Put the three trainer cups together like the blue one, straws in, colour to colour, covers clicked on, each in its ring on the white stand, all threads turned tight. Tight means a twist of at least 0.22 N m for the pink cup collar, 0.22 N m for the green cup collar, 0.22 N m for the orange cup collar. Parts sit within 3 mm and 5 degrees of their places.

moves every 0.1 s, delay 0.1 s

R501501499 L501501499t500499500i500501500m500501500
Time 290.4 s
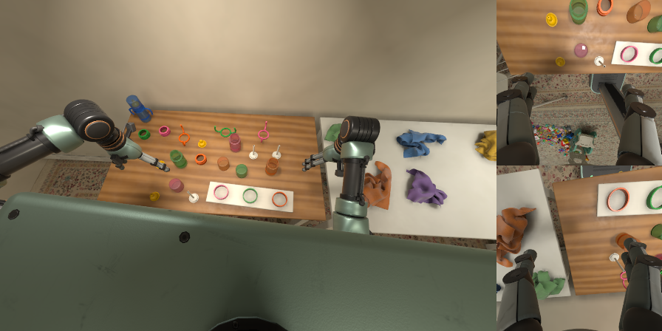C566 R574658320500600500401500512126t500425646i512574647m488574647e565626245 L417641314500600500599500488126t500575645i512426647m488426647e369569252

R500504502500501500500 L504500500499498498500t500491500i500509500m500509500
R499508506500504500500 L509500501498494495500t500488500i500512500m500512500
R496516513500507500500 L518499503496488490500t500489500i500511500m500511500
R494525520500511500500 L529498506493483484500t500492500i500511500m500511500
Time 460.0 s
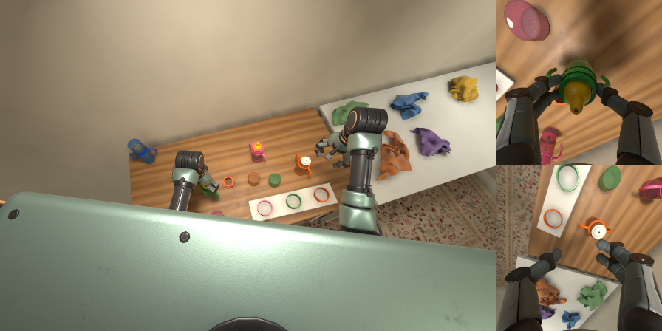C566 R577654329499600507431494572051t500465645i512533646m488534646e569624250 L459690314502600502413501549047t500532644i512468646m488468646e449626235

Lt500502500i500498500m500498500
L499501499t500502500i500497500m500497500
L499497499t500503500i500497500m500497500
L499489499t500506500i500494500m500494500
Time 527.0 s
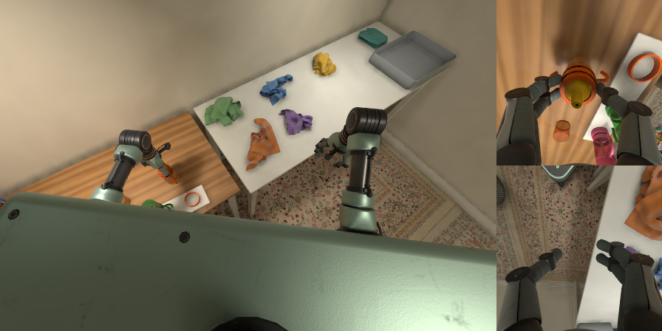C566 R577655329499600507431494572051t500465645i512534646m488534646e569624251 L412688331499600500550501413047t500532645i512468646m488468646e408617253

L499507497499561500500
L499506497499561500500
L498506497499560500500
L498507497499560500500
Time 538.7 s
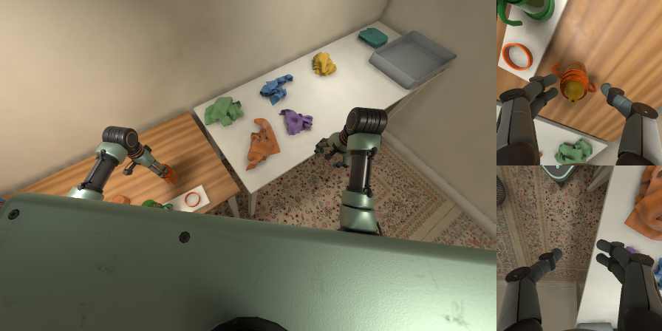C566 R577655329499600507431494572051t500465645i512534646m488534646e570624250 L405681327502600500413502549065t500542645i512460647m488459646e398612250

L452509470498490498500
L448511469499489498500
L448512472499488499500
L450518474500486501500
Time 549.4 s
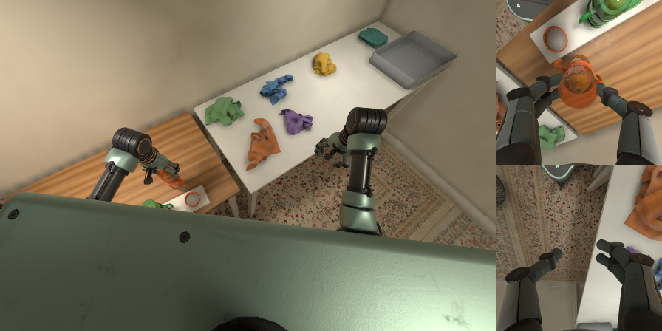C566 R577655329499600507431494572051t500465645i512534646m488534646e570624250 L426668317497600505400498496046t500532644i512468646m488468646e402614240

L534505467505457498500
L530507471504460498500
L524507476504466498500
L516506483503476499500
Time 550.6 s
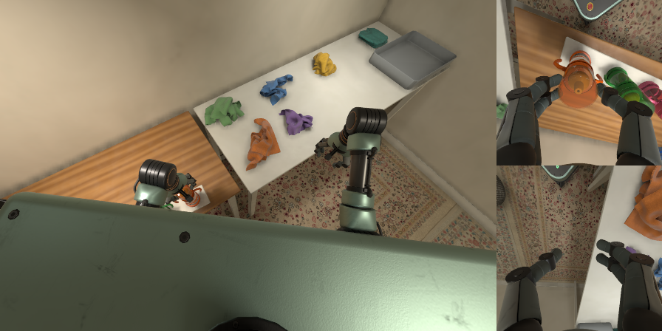C566 R577655329499600507431494572051t500465645i512534646m488534646e570624250 L442671302494599511434505425046t500532644i512468646m488468646e430621217

L500506498501501500500
L499507498502501500500
R500501499 L499506499502501500500
L499505499
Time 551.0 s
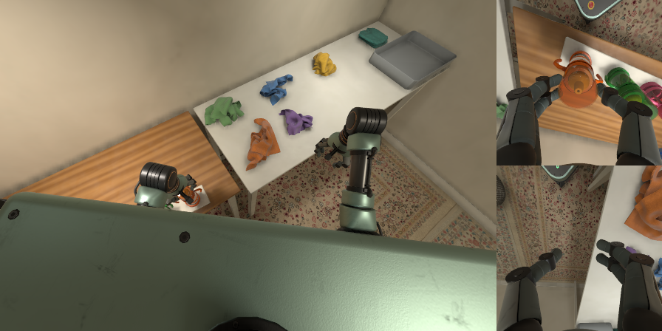C566 R577655329499600507431494572051t500465645i512534646m488534646e570624250 L442673301494599513433506426046t500532644i512468646m488468646e430620216

L500505499
L501504497
L502503496
L501502498499500499500
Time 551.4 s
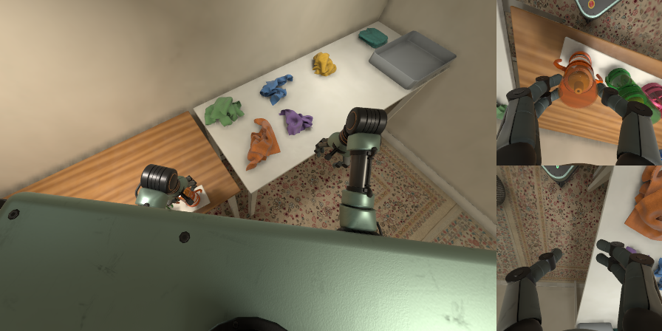C566 R577655329499600507431494572051t500465645i512534646m488534646e570624250 L442674301494599513433506426046t500532644i512468646m488468646e430620215

L499501501497500498500
L497501504496500497500
L497502505496500497500
L496502505496500498500
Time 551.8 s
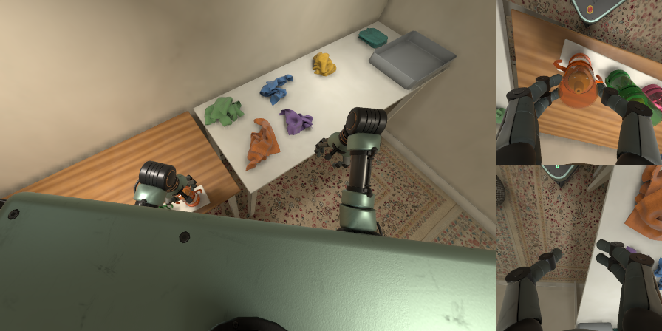C566 R577655329499600507431494572051t500465645i512534646m488534646e570624250 L441675302498600508433505426046t500532644i512468646m488468646e426621219

L497502504496500498500
L498503503497500498500
L498504503
L499505502499500499500
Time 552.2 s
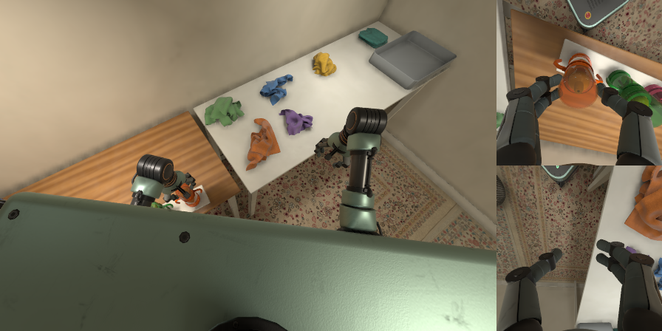C566 R577655329499600507431494572051t500465645i512534646m488534646e570624250 L440676304500600504433503426046t500532644i512468646m488468646e423621223

L499505501
L499506500
L500505499
L501503499500500500500
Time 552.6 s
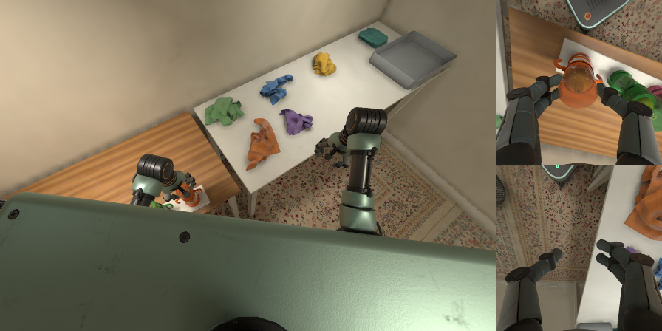C566 R577655329499600507431494572051t500465645i512534646m488534646e570624250 L440678304501600503433503426046t500532644i512468646m488468646e422621225

hold
L500500499
hold
hold
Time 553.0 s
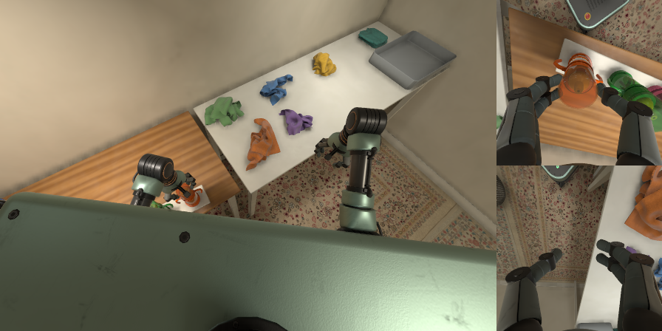C566 R577655329499600507431494572051t500465645i512534646m488534646e570624250 L440678304501600503433503426046t500532644i512468646m488468646e422621225

L500501499
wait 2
L500501499500501500500t500476493i500520495m500520495
Lt500496500i500504500m500504500
Lt500501500i500499500m500499500
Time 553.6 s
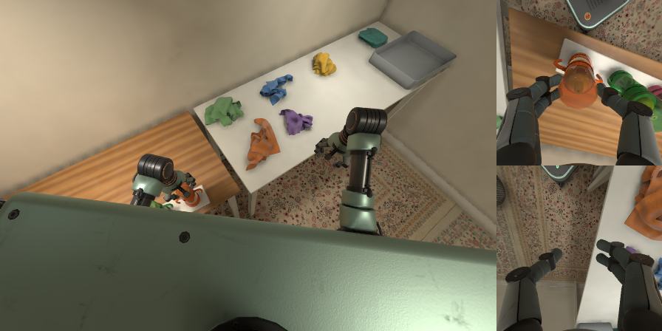C566 R577655329499600507431494572051t500465645i512534646m488534646e570624250 L440678304501600503433503426047t500532644i512468646m488468646e422621225

L500501499500499500500t500502500i500498500m500498500
L500499499t500503500i500497500m500497500
L500496499t500506500i500494500m500494500
L500491499t500507500i500493500m500494500
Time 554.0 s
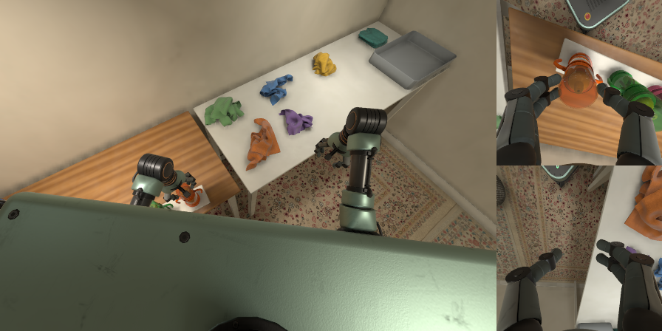C566 R577655329499600507431494572051t500465645i512534646m488534646e570624250 L440678304501600503433503426052t500535645i512466647m488465647e422621225

L500486499t500505501i500495500m500496500
L499481502i500498500
L497476506
L494470511
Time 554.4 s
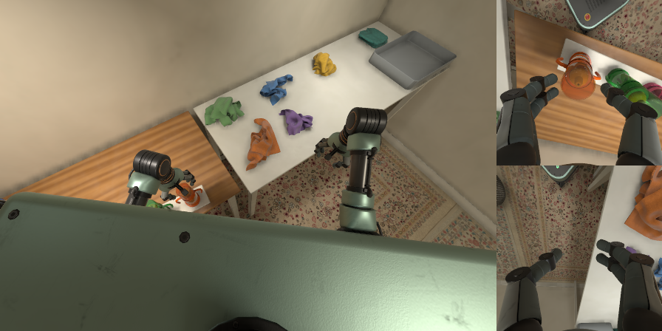C566 R577655329499600507431494572051t500465645i512534646m488534646e570624250 L440672305501600503433503426064t500541646i512460647m488460647e419621226

L491465514
L489465515
L489468514
L492476510
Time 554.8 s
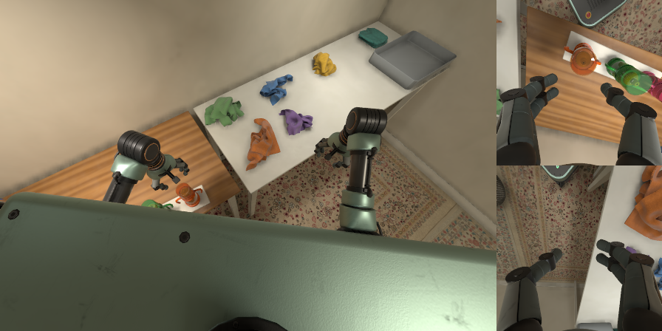C566 R577655329499600507431494572051t500465645i512534646m488534646e570624250 L436656311501600503433503426064t500542646i512460647m488460647e405616239

L495483506
L498492502
hold
hold
